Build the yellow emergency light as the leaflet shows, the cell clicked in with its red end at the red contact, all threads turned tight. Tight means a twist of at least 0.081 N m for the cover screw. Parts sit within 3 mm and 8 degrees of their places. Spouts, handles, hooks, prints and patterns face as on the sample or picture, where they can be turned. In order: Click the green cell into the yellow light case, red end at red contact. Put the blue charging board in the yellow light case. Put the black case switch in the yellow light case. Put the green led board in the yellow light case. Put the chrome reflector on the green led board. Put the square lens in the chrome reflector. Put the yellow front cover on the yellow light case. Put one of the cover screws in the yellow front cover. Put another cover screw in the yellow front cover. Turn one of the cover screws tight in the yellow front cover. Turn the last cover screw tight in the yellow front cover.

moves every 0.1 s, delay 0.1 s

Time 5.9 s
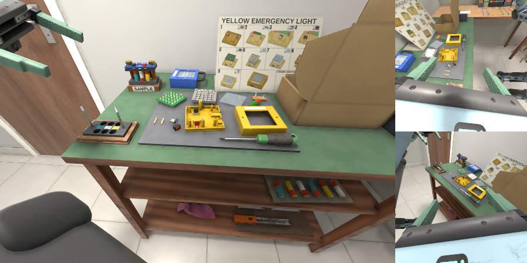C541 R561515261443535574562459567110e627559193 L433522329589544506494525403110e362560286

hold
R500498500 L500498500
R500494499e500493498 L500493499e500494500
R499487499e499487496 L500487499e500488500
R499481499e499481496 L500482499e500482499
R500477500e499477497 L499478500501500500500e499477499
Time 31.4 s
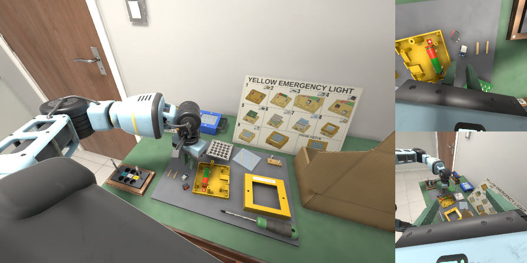C541 R571521281443535574562459567110e631563203 L487622337497600495418500557024e413562331

L497505495500499500500
L493509492
L491511489500499500500
L490513488
L491514489500499500500
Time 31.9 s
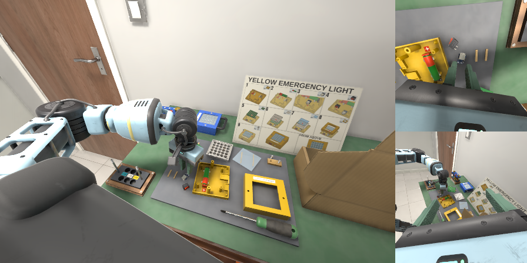C541 R571521281443535574562459567110e631563203 L484626333497600495417500556021e410564329

L494513492
L497511496
L499507499
L499505500
hold
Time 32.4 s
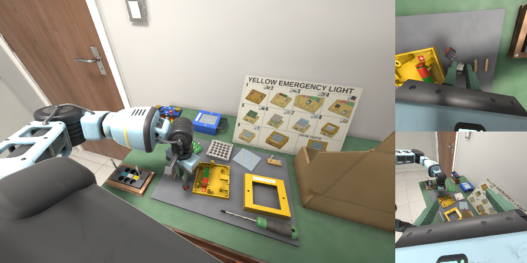C541 R571521281443535574562459567110e631563203 L482631331497600496417500555021e407566328

hold
L501499500500500500491
hold
L500500500
hold
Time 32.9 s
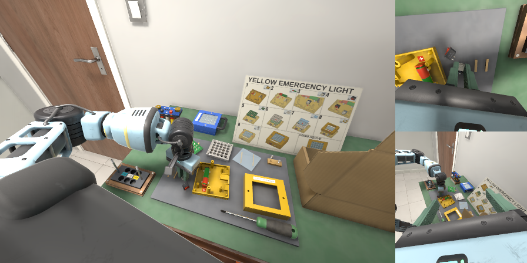C541 R571521281443535574562459567110e631563203 L482631331497600495417500555013e407567328

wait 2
L500495500
L500489500
L501482500500498500500
L503478500500496500500
L508476500500490500500
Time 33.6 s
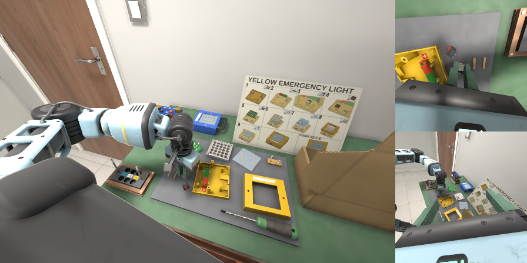C541 R571521281443535574562459567110e631563203 L482626331497600495416500554013e407565328

L512479499500483500500
L518486500500476500500e515494506
L522493500500470500500e519497506
L525498500500466500500e521501506
L526500500500464499500
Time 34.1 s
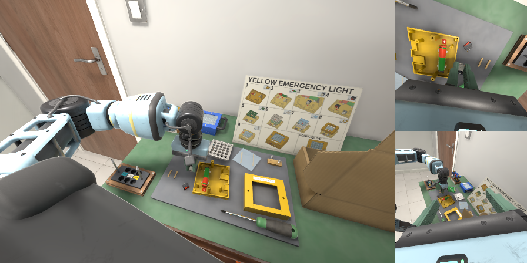C541 R571521281443535574562459567110e631563204 L491618331499600495401500515013e413562331

L526500500500464499500
L526500500500464500500
L526500500500464500500
L526500500500463500500
L525500500500463499500
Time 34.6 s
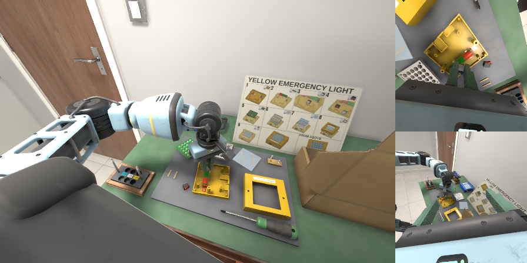C541 R571521281443535574562459567110e631563203 L505618331503600495413500450013e425564333

L525501500501464499500
L525501500501464500500
L525501500500465500500
L521504501500470499500e519501499
L517508500500476499500
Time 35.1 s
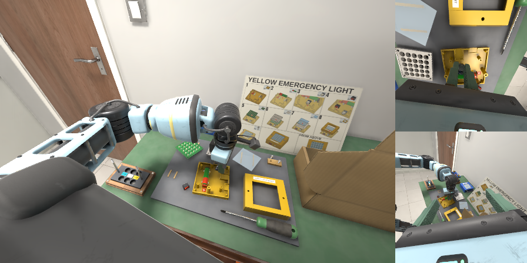C541 R571521281443535574562459567110e631563203 L518619331505600498462500407013e438567333

L511511500500484500500
L506513500500491500500
L502510501
L501508500500499500500
hold
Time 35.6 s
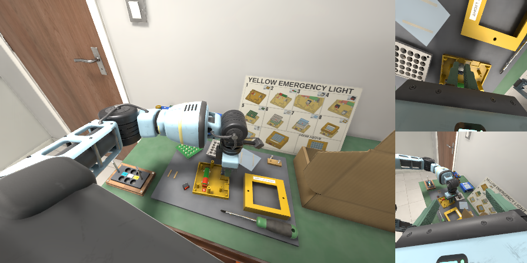C541 R571521281443535574562459567110e631563203 L523624331505600499483500401013e443569333

L500501500
hold
hold
L500501500501500501500
L500503500501500503500
L501505500501500505500
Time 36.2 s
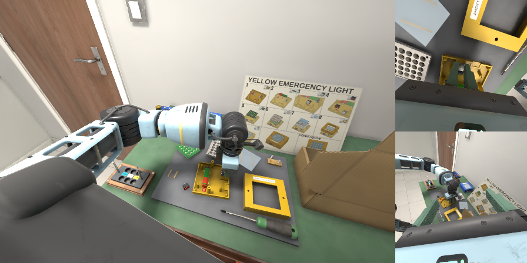C541 R571521281443535574562459567110e631563203 L523625331504600500483500401013e443570333

L501505500501500505500
L501505500501500505500
L500505500500500504500
L500504500500500502500
L501504499500500501500
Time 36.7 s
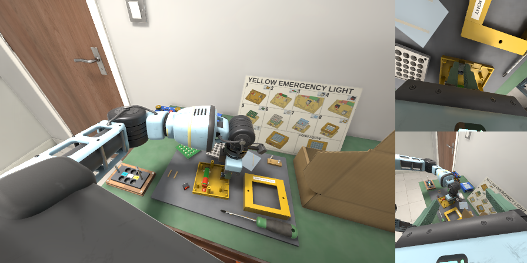C541 R571521281443535574562459567110e631563203 L523628331496600501483500401013e448570332

L501503499500500500500
L501502500500500498500
L501501500500500495500
L500502500499500493500
L499503500499500494500
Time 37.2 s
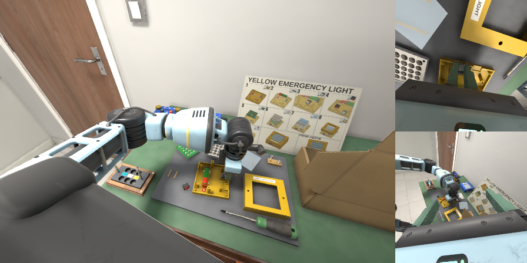C541 R571521281443535574562459567110e631563203 L524629331500600501483501401013e447571332

L499505501499500496500
hold
L500500500500500501500
hold
hold
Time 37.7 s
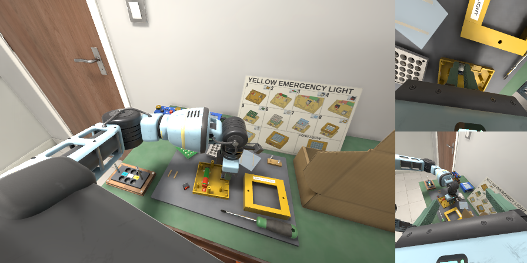C541 R571521281443535574562459567110e631563203 L524629331504600499483500401013e444572332

hold
hold
hold
L500500500500500500505
hold
hold
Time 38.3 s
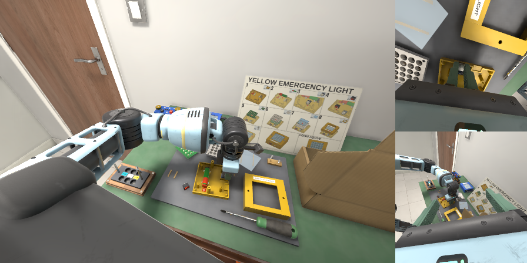C541 R571521281443535574562459567110e631563203 L524629331504600500483500401016e444572332

hold
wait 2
L500495500
L499490500500500500503
L495485500500503500500
L489483500500507500503
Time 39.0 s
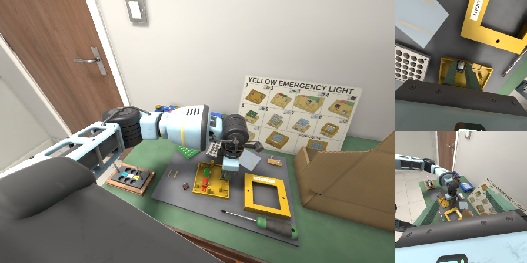C541 R571521281443535574562459567110e631563203 L523626331504600500483500402021e444571332

L478483501499513499500
L467486500499519498503
L455492500499525498500
L448497500498530498500
L444500499497532498500
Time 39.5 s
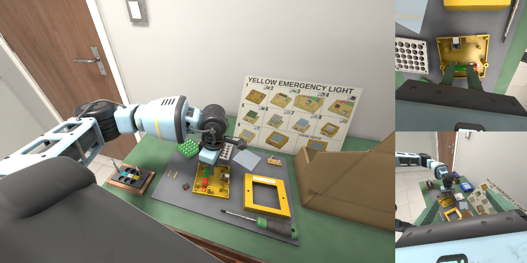C541 R571521281443535574562459567110e631563203 L506620331507600497451501413027e429567333

L446501499498531499500
L454502500498526499500
L464503500498521499503
L476504500499514500500
L487503500499508500500
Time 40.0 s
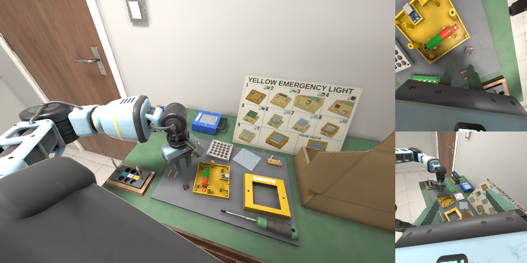C541 R571521281443535574562459567110e631563203 L482620331507599490416500446030e403564327

L495502500
hold
hold
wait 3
L502502498
L504505495500499500500
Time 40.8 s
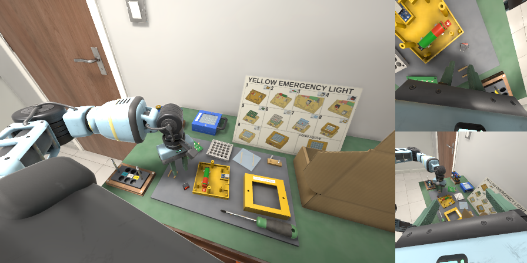C541 R571521281443535574562459567110e631563203 L480621331506599489414500449030e400564325

L506508490500497500500
L507511488500496500500
L508514487500496500500
L507515488500496500500
L505513492500497500500
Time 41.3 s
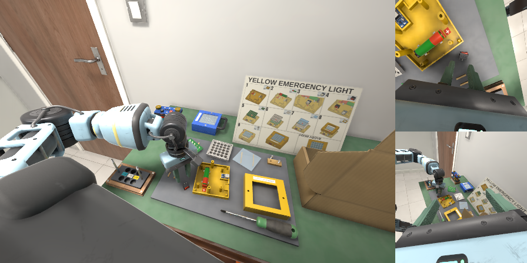C541 R571521281443535574562459567110e631563203 L483626326507599490416500445030e403567326

L503510496500498500500
L501507498
L500504499
L500502500
hold
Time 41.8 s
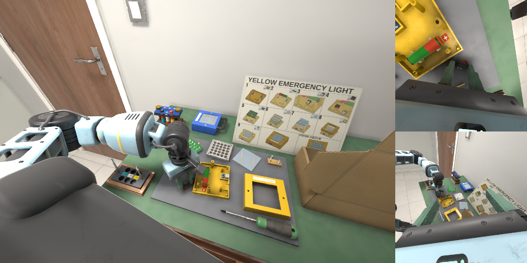C541 R571521281443535574562459567110e631563203 L484631323507599490418500442030e404570326

L500500500500500500487
hold
hold
hold
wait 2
L500495500
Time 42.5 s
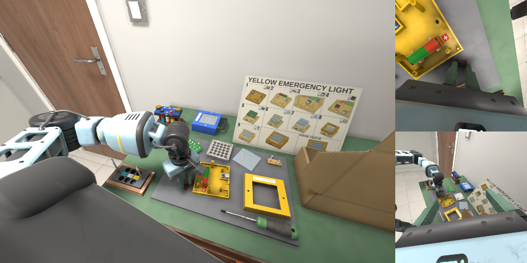C541 R571521281443535574562459567110e631563203 L484631323507599490418500442019e404570326

L500489500
L502482500500499500500e501490503
L505477500500497500500e505488505
L514476499501492501500
L524479498501486501500
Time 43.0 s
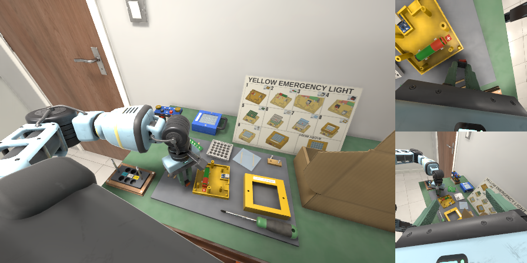C541 R571521281443535574562459567110e631563203 L485624323507599490420500441019e404566327

L536486498501478501500
L545493498501472502500
L551498498502469502500
L550501497502469502500
L542506497501473502500
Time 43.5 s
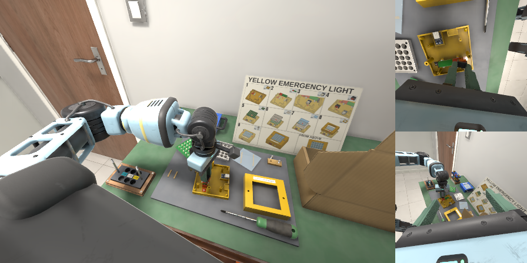C541 R571521281443535574562459567110e631563203 L505617322507600496451500413019e425566333

L531510498501479502500
L519513499501487501500
L510514499501494500500
L504511500
L501508500500499499500
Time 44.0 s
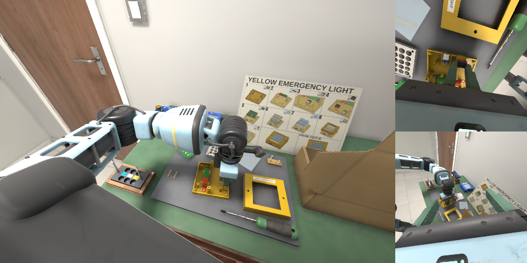C541 R571521281443535574562459567110e631563203 L520623321504600499482500402019e442570333

hold
hold
hold
L500501500
L501503500
L501505500
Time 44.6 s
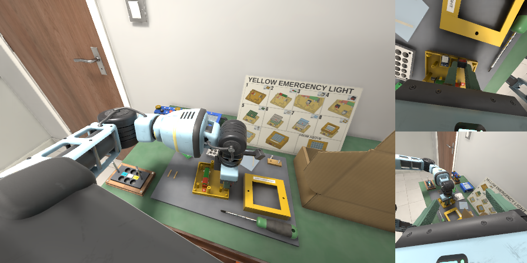C541 R571521281443535574562459567110e631563203 L521625321505600499483500401019e441571332

L501505500
L501505500
L501505499
L500504499
L499504500
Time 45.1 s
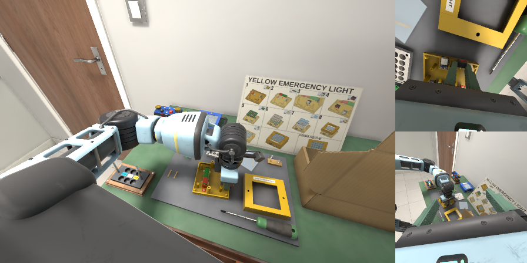C541 R571521281443535574562459567110e631563203 L521627321505600499483500401019e442573332

L499503501
L499503501
L499503500
L499504500
L499505500
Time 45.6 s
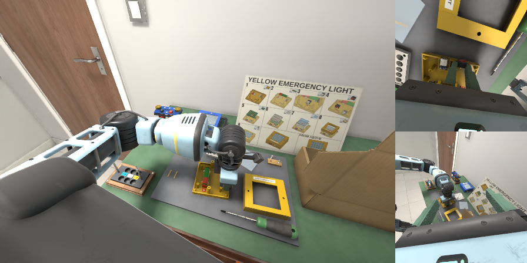C541 R571521281443535574562459567110e631563203 L521629321505600499483500401019e442573332

L500500500
hold
L500500500
hold
hold
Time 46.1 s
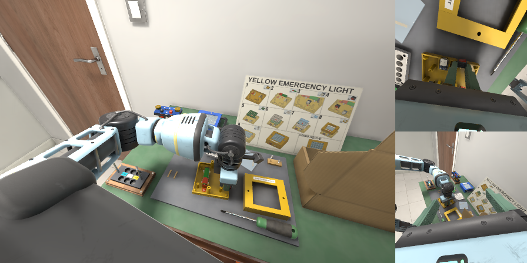C541 R571521281443535574562459567110e631563203 L521629321505600499483500401019e442574332

hold
L500500500500500500505
L499500500
hold
L500500500
hold
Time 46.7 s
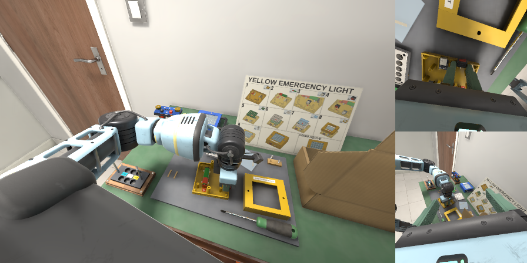C541 R571521281443535574562459567110e631563203 L521629321505600499483500401024e441574332

hold
L500495500
L499490501500500500515
L496485504500498499500
L492483509500494498530
L485484518500489495500
L477487527500484493519
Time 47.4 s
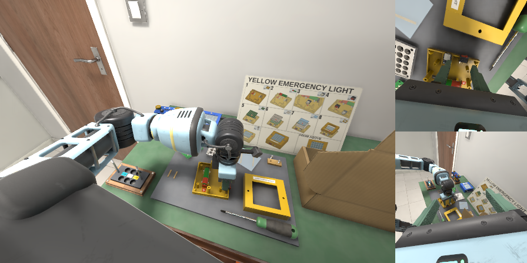C541 R571521281443535574562459567110e631563203 L519623323507600500487500401053e439571333

L470492535500479491500
L465496540501476489519
L462499544502474488500
L461500545503474489513
L462500544504475490500
